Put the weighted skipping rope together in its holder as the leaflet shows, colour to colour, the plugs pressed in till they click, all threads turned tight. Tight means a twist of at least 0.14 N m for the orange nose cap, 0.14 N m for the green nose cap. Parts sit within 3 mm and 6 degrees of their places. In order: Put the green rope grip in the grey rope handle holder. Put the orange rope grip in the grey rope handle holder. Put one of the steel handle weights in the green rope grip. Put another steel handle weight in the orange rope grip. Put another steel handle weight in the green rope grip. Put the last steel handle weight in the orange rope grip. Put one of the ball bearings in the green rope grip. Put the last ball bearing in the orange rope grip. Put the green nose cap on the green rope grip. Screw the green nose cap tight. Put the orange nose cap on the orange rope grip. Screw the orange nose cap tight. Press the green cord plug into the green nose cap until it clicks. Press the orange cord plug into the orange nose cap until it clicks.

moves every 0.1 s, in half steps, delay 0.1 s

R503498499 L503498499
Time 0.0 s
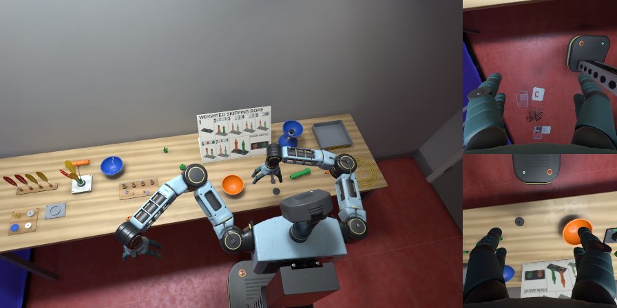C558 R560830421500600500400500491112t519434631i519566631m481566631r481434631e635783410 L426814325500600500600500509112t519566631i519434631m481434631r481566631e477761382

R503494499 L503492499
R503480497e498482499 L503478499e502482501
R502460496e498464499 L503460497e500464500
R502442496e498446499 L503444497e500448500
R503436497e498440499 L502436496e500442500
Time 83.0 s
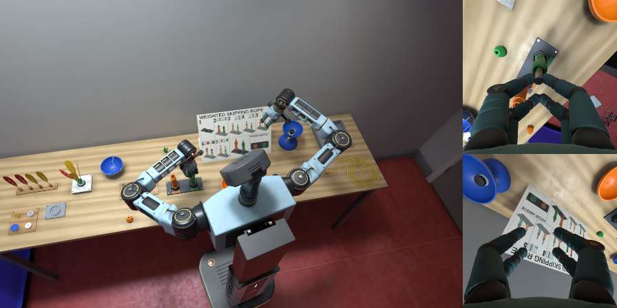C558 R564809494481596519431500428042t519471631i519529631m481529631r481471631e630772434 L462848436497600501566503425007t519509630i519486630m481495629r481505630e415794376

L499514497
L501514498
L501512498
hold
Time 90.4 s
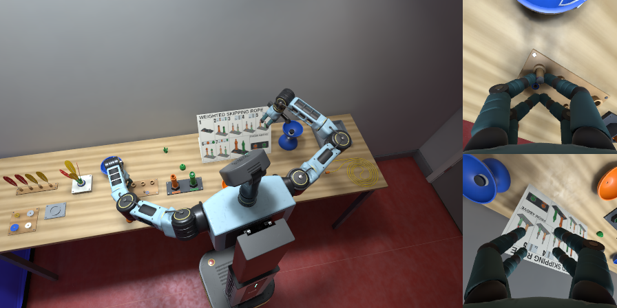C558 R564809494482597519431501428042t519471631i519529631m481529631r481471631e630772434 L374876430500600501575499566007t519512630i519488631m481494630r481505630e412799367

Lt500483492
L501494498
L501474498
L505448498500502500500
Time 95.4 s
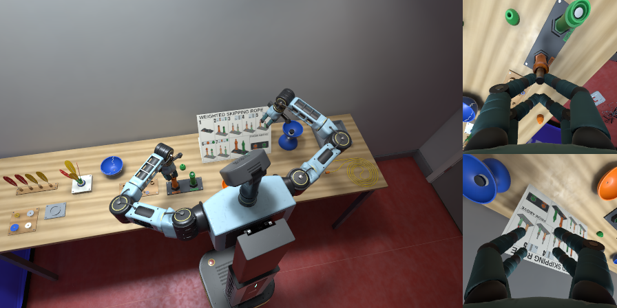C558 R564809494481597519431500428042t519471631i519529631m481529631r481471631e630772434 L437849432498600500566502425007t519511630i519489631m481494630r481504630e408792361

L501514498e501500503
L502514496
hold
hold
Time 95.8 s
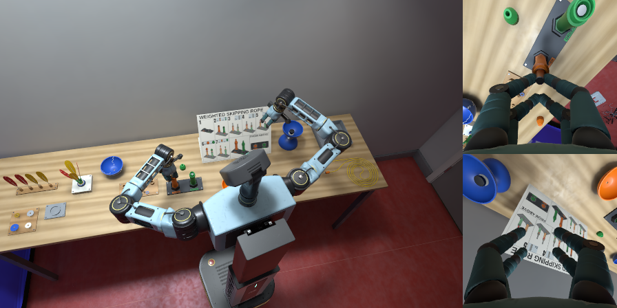C558 R564809494481597519431500428042t519471631i519529631m481529631r481471631e630772434 L437851432498600500566502425007t519512630i519489631m481494630r481504630e408792361

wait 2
Lt500487494i500524487m500520488r500480488
Lt500495498i500510496m500508496r500492496
Lt500501500i500499500m500499500r500501500
Lt500503500i500497500m500497500r500503500
Lt500504500i500495500m500495500r500505500
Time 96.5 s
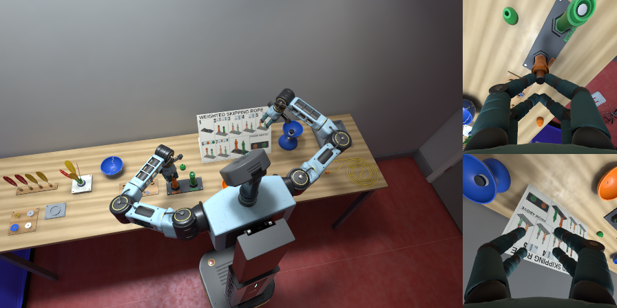C558 R564809494481597519431500428042t519471631i519529631m481529631r481471631e630772434 L437852432498600500566502425011t519514630i519486631m481492630r481507630e408793361

Lt500508500i500492500m500489500r500512500
Li500494500m500489501
Lt500503501r500509501
Li500499500r500505501
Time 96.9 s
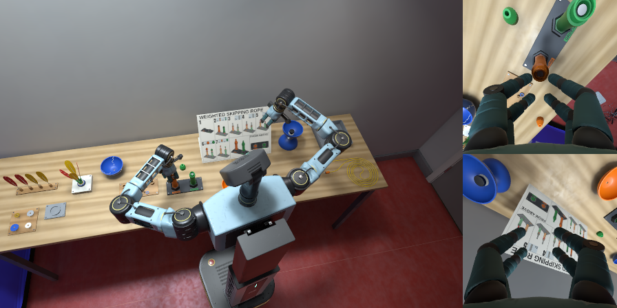C558 R564809494481596519431500428042t519471631i519529631m481529631r481471631e630772434 L437852432498600500566502425024t519521631i519480631m481483631r481516630e408793361

hold
hold
Lm500499500r500501500
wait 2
L499484497
L499470497
L498462499
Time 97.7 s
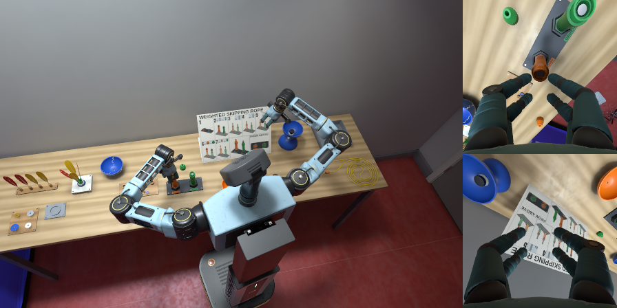C558 R564809494481597519431500428042t519471631i519529631m481529631r481471631e630772434 L437851432498600500566502425024t519520631i519480631m481480631r481520631e408792361

L499464497
L499474497
hold
hold
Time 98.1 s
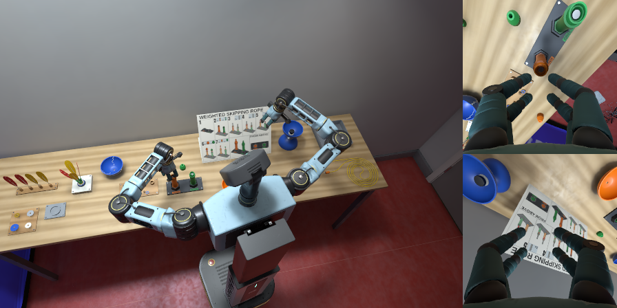C558 R564809494481596519431500428042t519471631i519529631m481529631r481471631e630772434 L437846432498600501566502425024t519520631i519480631m481480631r481520631e407791361

hold
L501498498
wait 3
Lt500502501i500498501m500498501r500503501
Lt500513503i500487503m500487503r500514503
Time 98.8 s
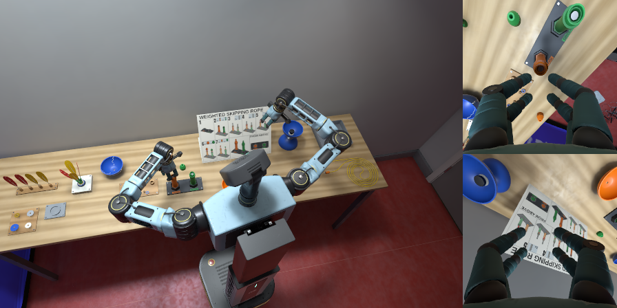C558 R564809494481596519431500428042t519471631i519529631m481529631r481471631e630772434 L437846432498600500566502425024t519520631i519480631m481480631r481520631e407791361

Lt500530503i500470503m500470503r500530503
Lt500540500i500460500m500460500r500540500
Lt500534496i500465497m500464497r500535497
Lt500520496i500477496
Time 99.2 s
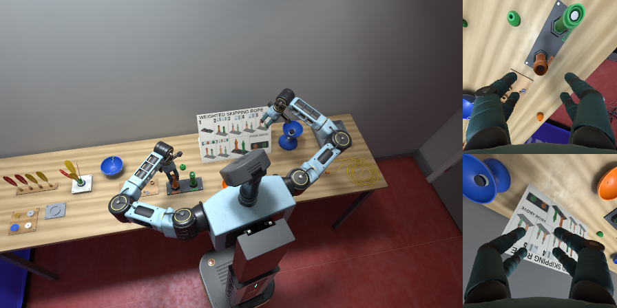C558 R564809494481597519431500428042t519471631i519529631m481529631r481471631e630772434 L437846432498600500566502425097t519558634i519445634m481445634r481555634e407791361

hold
hold
hold
L482494487500484496500t500488500i500512500m500512500r500489500
L461490476500468491500m500512500
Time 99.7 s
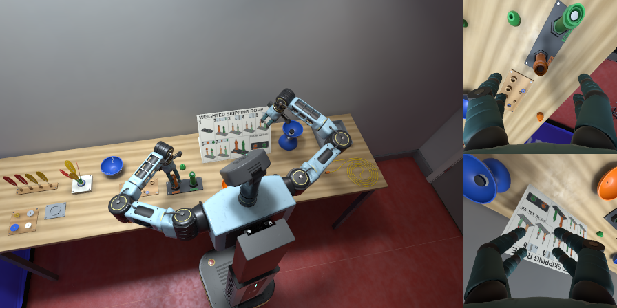C558 R564809494481597519431500428042t519471631i519529631m481529631r481471631e630772434 L437846432498600500566502425112t519566631i519434631m481434631r481565631e407790361

L436490462498442486500t500489500i500512500m500511500r500489500
L420494455495424482500t500490499i500510499m500510499r500490499
L413508454493410481500t500489499i500511499m500511499r500490499
L416522458490404482500t500489495i500511494m500511496r500489496
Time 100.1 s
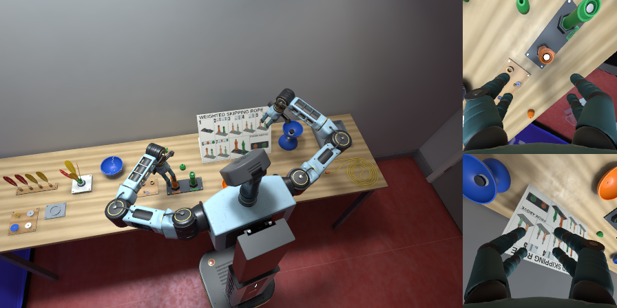C558 R564809494481596519431500428042t519471631i519529631m481529631r481471631e630772434 L430844428504600499582497442089t519553631i519448631m481447631r481553632e405789354

L426546464486402487500t500487487i500513488m500512489r500488489
L435562473483400490500t500484483i500517483m500517483r500483483
L446574480481400494500t500486485i500514485m500515484r500485484
L451578487481400498500t500490489i500511488m500511487r500488487
